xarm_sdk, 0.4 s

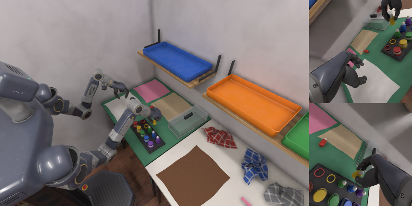R 559 -21 133, 0 1 -100, 100 -2 0, 17, tips 15 31 124, 24 63 126, 6 63 125, -10 43 56, -22 42 51. L 480 272 172, -1 0 -100, -94 34 0, 33, tips 15 -22 124, 24 -70 125, 6 -70 125, -10 -40 66, -21 -39 60. Base. Camera 233 -584 915, 37 62 -69, 82 -56 -6
right.set_servo_cartesian([559.0, -20.8, 132.8, 179.8, -0.4, 88.6])
right.set_gripper_position(148)
right.move_thumb(15.1, 31.1, 124.5)
right.move_index(24.0, 63.0, 125.5)
right.move_middle(6.2, 62.7, 124.9)
right.move_ring(-10.0, 42.5, 55.9)
right.move_little(-22.0, 41.9, 50.8)
left.set_servo_cartesian([479.8, 272.1, 172.5, 179.7, -0.2, -109.9])
left.set_gripper_position(295)
left.move_thumb(14.9, -22.1, 123.9)
left.move_index(23.6, -70.4, 125.3)
left.move_middle(5.9, -70.4, 124.9)
left.move_ring(-9.8, -40.0, 65.8)
left.move_little(-21.0, -38.7, 59.8)
base.move(0.0, 0.0, 0.0)

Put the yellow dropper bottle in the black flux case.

right.set_servo_cartesian([547.2, 4.2, 133.0, 179.9, -0.6, 103.2])
right.set_gripper_position(20)
right.move_thumb(16.7, 43.0, 121.4)
right.move_index(22.8, 56.6, 123.7)
right.move_middle(6.0, 58.4, 123.1)
right.move_ring(-10.2, 42.7, 55.8)
right.move_little(-21.5, 41.6, 50.9)
left.set_servo_cartesian([479.8, 272.0, 172.4, 179.7, -0.2, -109.9])
left.set_gripper_position(296)
left.move_index(23.5, -69.9, 125.3)
left.move_middle(5.8, -70.5, 124.9)
left.move_little(-20.7, -38.6, 59.8)
